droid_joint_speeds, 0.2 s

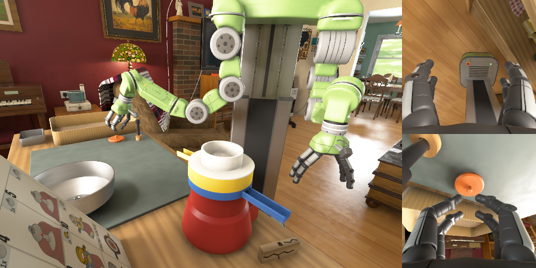R joints 87 -13 54 78 135 112 69, 69 -695 84, -12 -46 -88, 97 -26 0, 23, tips 19 -20 147, 18 19 146, -18 20 146, -18 -20 146. L joints -14 -46 82 80 113 156 -142, 368 122 73, 0 0 -100, 0 -100 0, 126, tips 18 74 147, 18 -74 147, -18 -74 147, -18 74 147. Torso joints 630. Base. Camera 941 -175 395, -93 -11 -34, -13 99 4

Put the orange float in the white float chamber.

[0.01, 0.06, -0.09, -0.04, 0.06, -0.10, 0.06, 0.81, 0.000, 0.000, 0.000, 0.000, 0.000, 0.000, 0.000, 0.000, 0.000, 0.000, 0.000, 0.000, 0.00, 0.00, 0.00, 0.00, 0.00, 0.00, 0.00, 0.00, 0.000, 0.000, 0.000, 0.000, 0.000, 0.000, 0.000, 0.000, 0.000, 0.000, 0.000, 0.000, 0.000, 0.000, 0.000, 0.00]
